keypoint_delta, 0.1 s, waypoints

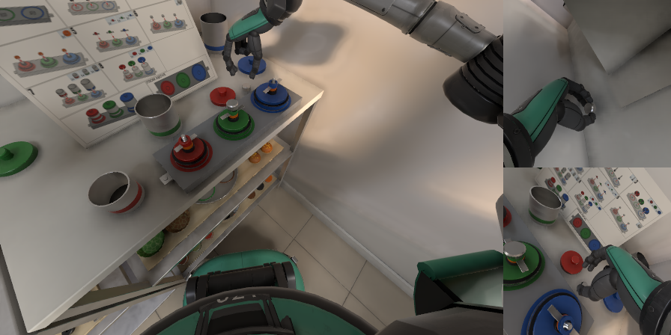R -14 265 448, -2 100 0, -94 -1 33, 37, tips 15 21 125, 24 73 125, 7 73 125, -10 40 66, -21 39 60. L -556 318 427, -17 98 14, -60 1 -80, 20, tips 15 -30 124, 24 -65 125, 6 -65 125, -10 -40 59, -21 -39 54. Base. Camera 351, 3 87 49, 100 -4 0

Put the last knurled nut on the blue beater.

R504515532501499512504500486t500500500i500499500m500499500r500500500l500500500 L500474472511499513492499488t500490497i499504499m500505498r500499498l500500499 B499500500
